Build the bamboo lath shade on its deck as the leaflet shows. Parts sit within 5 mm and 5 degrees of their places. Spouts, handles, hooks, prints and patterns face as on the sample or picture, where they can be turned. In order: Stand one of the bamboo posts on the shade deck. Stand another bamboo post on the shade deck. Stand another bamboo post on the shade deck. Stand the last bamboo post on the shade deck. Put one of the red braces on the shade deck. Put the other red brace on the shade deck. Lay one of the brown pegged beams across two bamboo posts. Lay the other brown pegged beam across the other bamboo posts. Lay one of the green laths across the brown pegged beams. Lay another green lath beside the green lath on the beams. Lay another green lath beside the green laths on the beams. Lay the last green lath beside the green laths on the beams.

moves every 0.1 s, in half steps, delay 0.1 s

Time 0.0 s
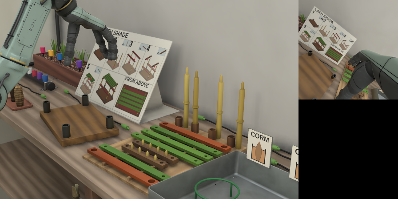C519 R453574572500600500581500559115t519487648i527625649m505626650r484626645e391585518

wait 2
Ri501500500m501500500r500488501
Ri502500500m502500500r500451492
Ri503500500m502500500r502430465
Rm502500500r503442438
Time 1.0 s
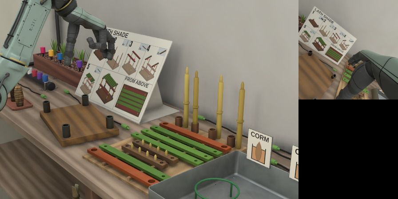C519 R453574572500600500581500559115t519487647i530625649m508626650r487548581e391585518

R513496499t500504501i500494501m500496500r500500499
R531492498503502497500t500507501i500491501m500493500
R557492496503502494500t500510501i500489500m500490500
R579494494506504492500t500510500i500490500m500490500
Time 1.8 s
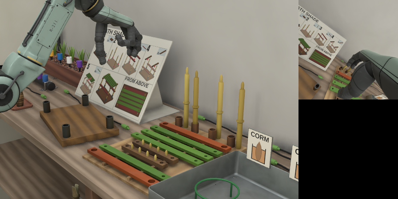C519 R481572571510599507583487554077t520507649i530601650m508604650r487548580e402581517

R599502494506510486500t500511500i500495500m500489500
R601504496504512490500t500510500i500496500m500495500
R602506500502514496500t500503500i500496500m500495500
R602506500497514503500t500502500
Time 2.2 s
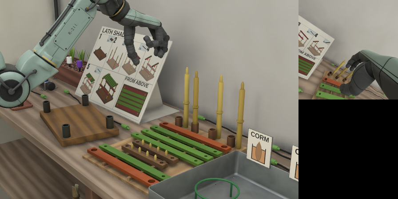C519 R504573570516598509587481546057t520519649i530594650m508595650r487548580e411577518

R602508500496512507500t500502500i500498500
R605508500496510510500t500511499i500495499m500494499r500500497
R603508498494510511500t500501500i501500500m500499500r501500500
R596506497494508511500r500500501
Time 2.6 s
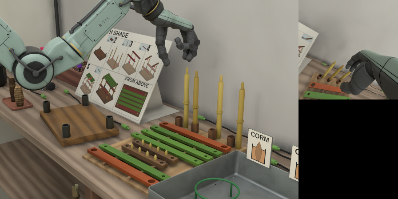C519 R526575570508600504591491540046t520525648i530590650m508590649r487548578e428564523

R588504497496506510500i500502500
R582504494497504506500
R577504493498504504500
R562508496497504503500
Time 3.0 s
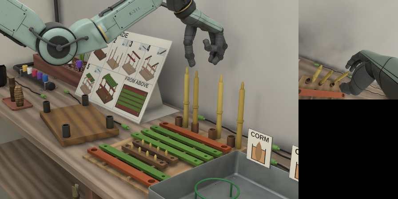C519 R544576568501600501593499537052t520520649i531591650m508591650r487548580e442549525

R547508497499502501500
R524508499
R508502500
hold
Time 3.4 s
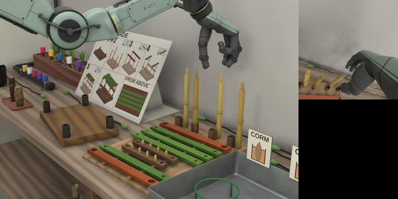C519 R551577568500600500593500536052t520520649i530592650m508591650r487548580e446543525

hold
R511518500500502500500t500502500i500499500m500499500
R524538499t500506500i500496500m500495500
R518558499t500509500i500492500m500492500
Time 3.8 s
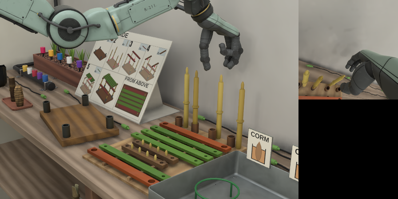C519 R553581568499600500594500535049t520522649i530590650m508590650r487548580e448541525

R507572499499500499500t500511500i500490500m500490500
R500582500t500511500i500489500m500489500
R499582501t500511500i500489500m500489500
R500580500t500510500i500489500m500489500
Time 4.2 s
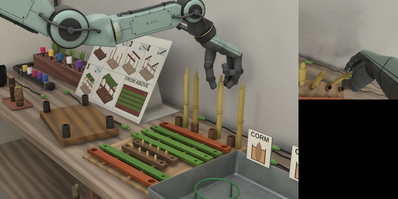C519 R554598568500600499594501535022t520536649i531577650m508576650r487548580e447543525

R500576500t500505500i500495500m500495500
R499560499t500504500i500495500m500496500
R499542499t500503499i500498500m500498499
R500522500t501513496i499494498m500494497r500500497
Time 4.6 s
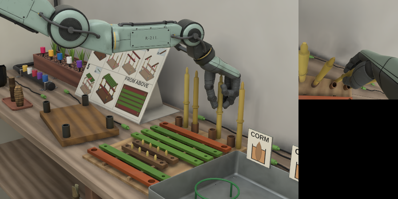C519 R554612568500600500594500535010t520541649i531570650m508570650r487548580e447542525

Rt502521492i498491496m500491495r500500496
Rt502517493m500492496
R500502500t502517494i498491497m499492497r500500496
hold
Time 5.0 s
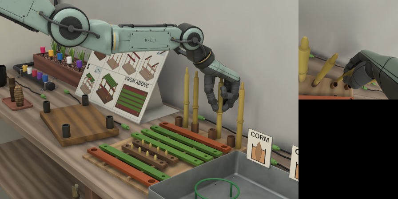C519 R554612568500600500594500535006t520544648i530570649m508569649r487548575e447542525

Rt502519494i498490497m499491497r500500497
Rr500501497
Rt502518494m500492497r500501497
R500498500t501515495i499491497m500494497r500501497
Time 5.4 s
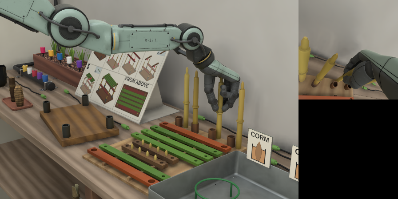C519 R554612568500600500594500535006t520544648i530570650m507568649r487549571e447542525

R500476500t501513495i499492497r500501497
R500450500t501512496i499493498m500495498
R497438500t501511497i499494498r500501498
R492444497m500496498r500502499
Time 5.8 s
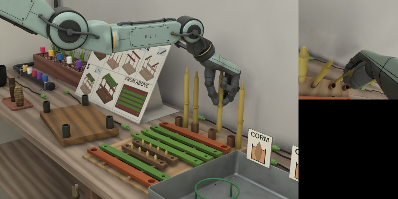C519 R554604568500600500594500535006t520543648i531569650m508568649r487550568e446544525

R479456492501498499500
R465470489502496496500t501510497m500496498
R454478486502496496500t500509497
R444480490503496494500i499495498
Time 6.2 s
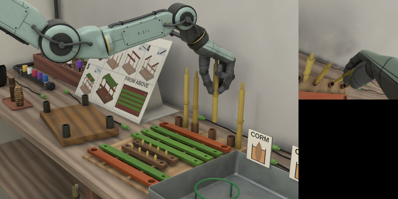C519 R547596565503600501593497537007t520543648i531569650m508568649r487552568e439554522

R435486493503494494500t500508497m500496499
R428488497503492494500t501509497
R422490502504492490500t501510497
R415494506506492486500t501512497i498494498m500495498
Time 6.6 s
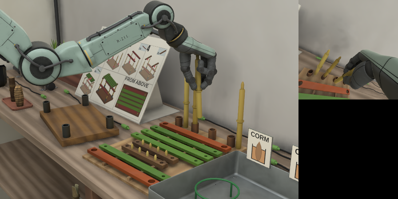C519 R532593565510599504590489541007t520543648i531569650m508568650r487552568e425568518

R406498512509488483500
R400500520512486480500
R397504526515484478500t501510497i499494498m500496498
R396506530516480476500t501509497
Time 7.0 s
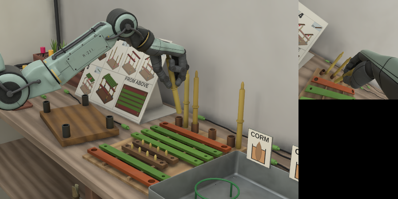C519 R514592568523597512584474547007t520543648i530570650m508568650r487552568e409579514

R397508534515478478500t501508497i499495498
R400508537516478479500m500497498
R403510540515476483500
R403512543512474489500t501511496i499494498m500496498
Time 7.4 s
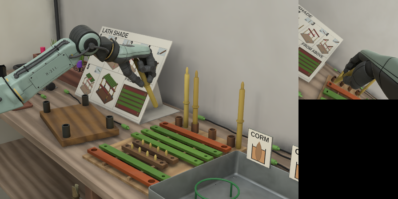C519 R493593576536589527570455555007t520543648i531570649m508568649r487552568e385588506

R407510547506474494500t501514496i499492498m500494498
R410508550501474501500t501516495i498491497m500493497
R410508553496474507500
R411508554490474510500t501515495i498492497
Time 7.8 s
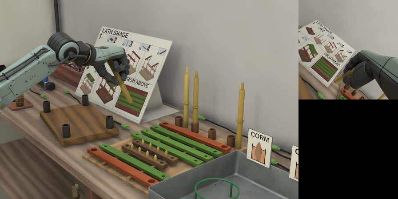C519 R469595588531588536556453568006t520543648i530569650m508568649r487552568e371590500

R412506559485474514500t501513496m499494498
R412504559480474516500i499493497m499495498
R414502560477478516500t501512496
R412502561474480516500t501511496
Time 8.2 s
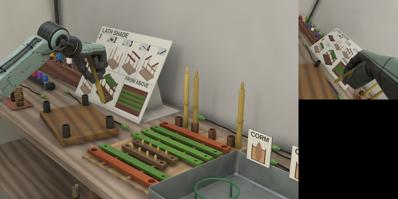C519 R452596598518594529547466581006t520543648i531569649m507568649r487552568e373590503

R412500561476482515500
R412496559477484514500t501512496
R409494556478486512500t501514496m500495498
R408492554481488509500t501515495i498492497m500494497
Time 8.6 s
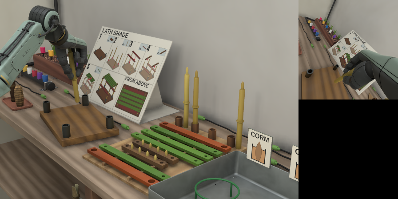C519 R429596612505599510538489592006t520543648i531569649m507568649r487552568e378587516

R408490549484488507500
R408488540489490505500
R421490531493494504500
R440500518496496504500
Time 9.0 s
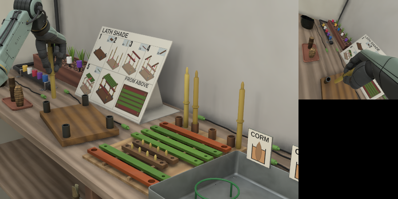C519 R411594620501600502532498595006t520543648i530569649m508568649r487552568e378586523

R463504510497496503500
hold
hold
hold
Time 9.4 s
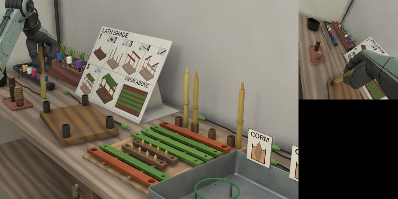C519 R405594622500600499531501595006t520543648i530569649m508568649r487552568e376586525

hold
R500510503500500497500
R500520503499500496500
R500520503499500496500
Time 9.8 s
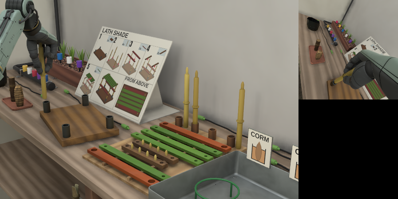C519 R405596622501600499531500595006t520543648i530569649m508568649r487552568e376586525

R500518503
R500516500
R501512499
R500508500
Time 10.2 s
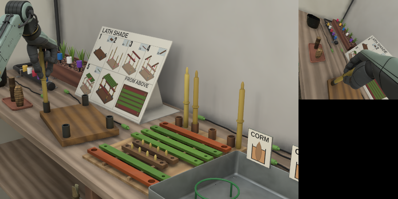C519 R405600622503600499531500595006t520544648i530569649m508568649r487552568e375586523

hold
hold
hold
R499518499
R499532499
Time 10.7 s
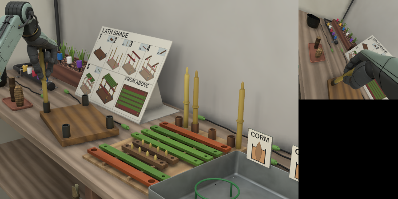C519 R405600623503600499531500595006t520543648i530569649m508568649r487552568e374586522

R499540499
R500544500i498491497m500494498
R500546500t501515495
R499548499
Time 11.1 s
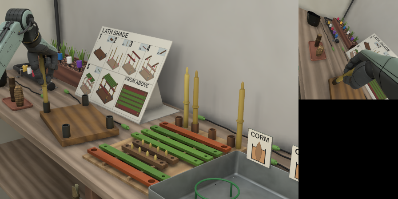C519 R405607623503600499531500595006t520544648i530569649m508568649r487552568e373587519

R499546499
R499554496t502516495i499493498m500494498
R500554497
R500548497
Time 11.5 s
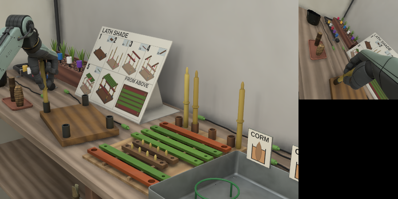C519 R405610623503600501531498595006t519542648i530568649m507567648r487552568e373587518

R500528497
R500506497
R499502499
Rt502515495i499494498
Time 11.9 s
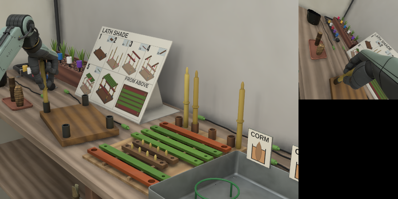C519 R405609623503600499531500595006t520543648i531568649m508567649r487552568e373588519

Rt501514496m500495498
Rt501512496i499495498
Rt501509497i499496498m500496498
R500500500t500503499i500499499m500499499
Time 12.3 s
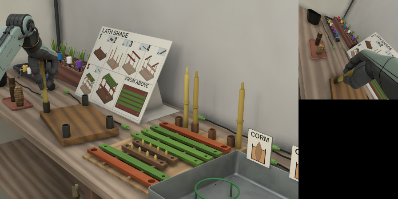C519 R405609622503600499531500595006t520543648i531569649m508568649r487552568e373588519

R499498499t500499500i500500501m500501500
Ri500500501
Rt500499500i499500500
Rt500499500i500501499m500501500
Rt500497500i500503499m500503500
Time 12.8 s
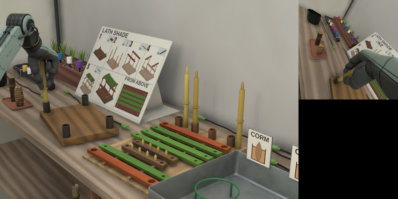C519 R405609622503600499531500595009t519541648i531570650m507569649r487552568e373587519

Rt500493500i500507499m500509500r500498503
Rt500490500i499512500m501514501r500497507
Rt500489501i500512501m501515501r500497508
Rt500489501i500511501m500511501r500499507
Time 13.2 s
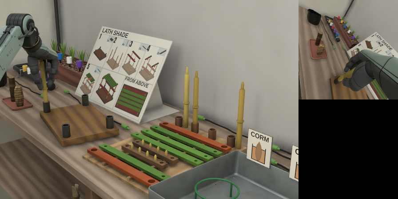C519 R405609622503600499531500595028t519533648i531580649m508581650r487549573e373587519

Rt500492500m500506500r500499505
hold
Rr500500502
R500492500
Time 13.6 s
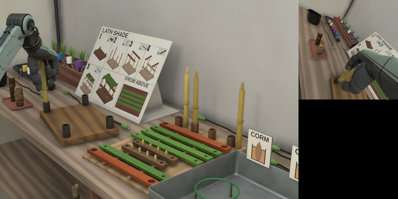C519 R405609622502600499531500595045t519524649i531588650m508589650r487548579e373587519

R500468500t500496500i500504500m500503500
R501440501
R500420500
R501414499
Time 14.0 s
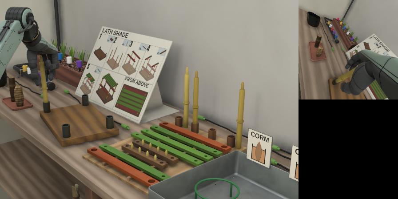C519 R405600622503600499531500595052t519521649i531592650m508592650r487549580e375586524

R504428499
R514448498500502500500
R537470492503504500500
R561482486504504499500
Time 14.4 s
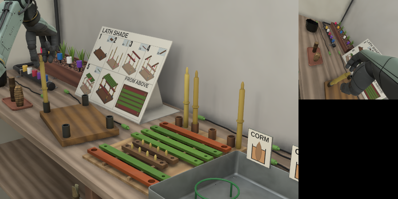C519 R406587622503600500531500595053t519520649i531592650m508592650r487549580e377584530

R583488479509506497500
R595490476511510495500
R600492474516512493500
R598492473517512492500
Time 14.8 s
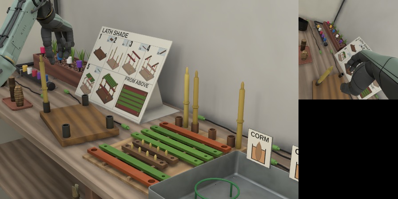C519 R426583618505600507537491592053t519520649i531592650m508592650r487549580e384584526

R597494469520514489500
R597496469524518488500
R596496467524522488500
R596498467522524488500
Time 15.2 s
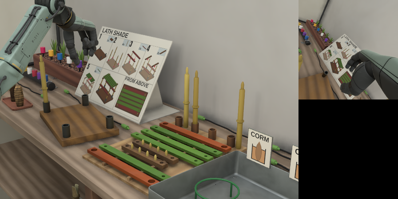C519 R448581612514597522546474585053t519520649i531592650m508592650r487549580e385586518

R596498467516524488500
R594498466510526490500
R594498466506528494500
R596496464500528500500
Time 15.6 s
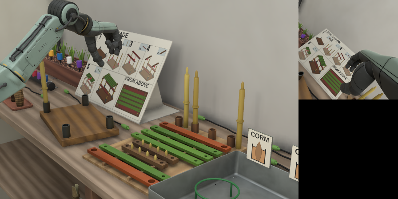C519 R470581604525592529559462571053t519520649i531592650m508592650r487549580e388586516

R597496466493526507500
R597494466488526514500
R599492464485524517500
R599492464484522518500
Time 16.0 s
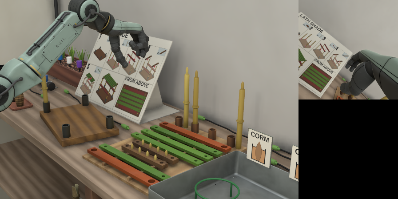C519 R492580596523596519574471560053t519520649i531592650m508592650r487549580e403579523

R600490466484520521500
R600490469487518521500
R601490467488514517500
R600492469491512514500
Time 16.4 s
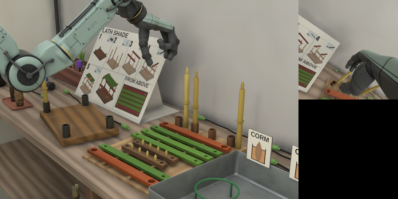C519 R513578588509599506585490551053t519520649i531592650m508592650r487549580e423566529

R595494473493510510500
R585498477496508507500
R567502483497506503500
R543506490499504501500
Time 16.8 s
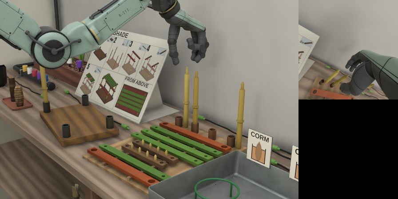C519 R533577582500600500589500545053t519520649i531592650m508592650r487549580e437552530

R517504498
R504500502
hold
hold
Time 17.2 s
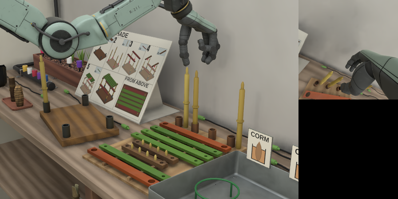C519 R537578581499600500590501544053t519520649i531592650m508592650r487549580e439551530

hold
R500528500t500502500i500499500m500499500
R499558501t500505500i500495500m500496500
R499580501t500508500i500492500m500492500
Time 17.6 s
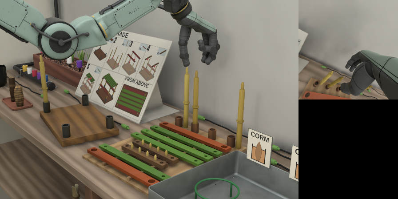C519 R537582581500600500590500544052t519521649i531592650m508591650r487549580e437553529

R501590501t500510500i500490500m500490500
R500596500t500511500i500490500m500489500
R500592500500500497500t500510500i500489500m500489500
R499578499t500510500i500489500m500489500
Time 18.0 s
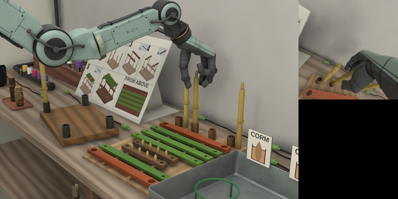C519 R537602581499600500590501544027t519533649i531580650m508579650r487549580e434556528

R499558499t500509500i500494500m500495500
R500528500t500503500i500494500m500495500
Rt500503500
R500500500t501507497i499495498m500496498r500500499
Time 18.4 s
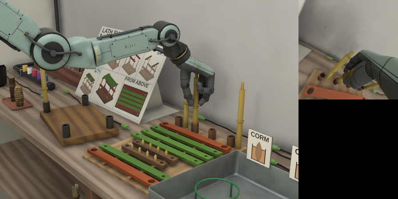C519 R537612581500600500590500544011t519541649i531570650m508571650r487549580e433557528

Rt502513495i498495497m500495497r500500496
Rt501512496
Rt501512496i499494498m499494497r500500496
Rt501515495i499491498m499492497r500500497
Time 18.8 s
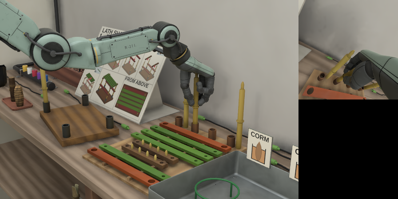C519 R537612581500600500590500544007t520543648i530569649m508569649r487549576e433557528

Rt501517495r500500497
R500494500r500501497
R500472500r500501497
R500444500t501514495i498493497m500493497r500501497
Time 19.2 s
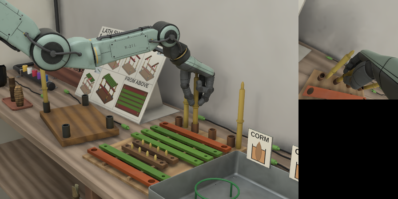C519 R537612581500600500590500544006t519543648i531568650m508569649r487549572e433557528

R496424496t501512496i499494498m500494498r500501497
R489416488501498499500t501511497i499495498
R474424481503496494500r500501498
R458434476503494494500t501510497m500495497r500501499
